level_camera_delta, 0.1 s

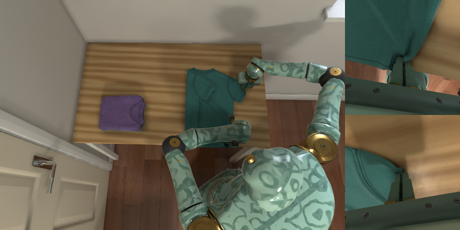R 340 1197 544, -5 100 0, 100 5 -3, 3. L 244 1200 256, -4 100 0, 100 4 -3, 3. Base. Camera 2015, -3 95 31, 100 3 0

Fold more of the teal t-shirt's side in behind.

R495480500501500498499 L498492499500500498499 B500500500
